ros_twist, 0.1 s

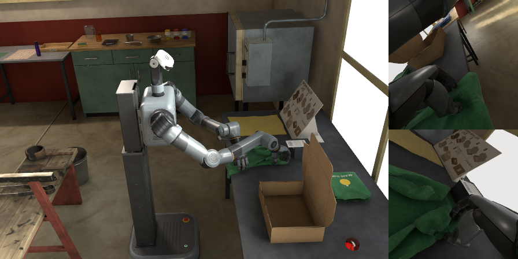R 720 -35 20, 11 2 -99, 75 66 9, 40, tips 17 19 124, 26 75 125, 6 75 125, -15 75 121. L 473 -70 17, 1 0 -100, -33 94 0, 37, tips 16 -20 124, 26 -73 125, 6 -73 124, -15 -73 121. Base. Camera 245 -1768 1210, -1 88 -48, 100 -2 -4

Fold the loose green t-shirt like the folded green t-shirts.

right_twist: {linear: {x: 0.004, y: -0.047, z: -0.004}, angular: {x: 0.00, y: 0.00, z: 0.00}}
right_gripper: {position: 0.040}
right_thumb: {thumb_x: 0.000, thumb_y: 0.000, thumb_z: 0.000}
right_index: {index_x: 0.000, index_y: 0.000, index_z: 0.000}
right_middle: {middle_x: 0.000, middle_y: 0.000, middle_z: 0.000}
right_ring: {ring_x: 0.000, ring_y: 0.000, ring_z: 0.000}
left_twist: {linear: {x: 0.001, y: -0.046, z: 0.000}, angular: {x: 0.00, y: 0.00, z: 0.00}}
left_gripper: {position: 0.035}
left_thumb: {thumb_x: 0.000, thumb_y: 0.000, thumb_z: 0.000}
left_index: {index_x: 0.000, index_y: 0.000, index_z: 0.000}
left_middle: {middle_x: 0.000, middle_y: 0.000, middle_z: 0.000}
left_ring: {ring_x: 0.000, ring_y: 0.000, ring_z: 0.000}
cmd_vel: {linear: {x: 0.000, y: 0.000}, angular: {z: 0.00}}
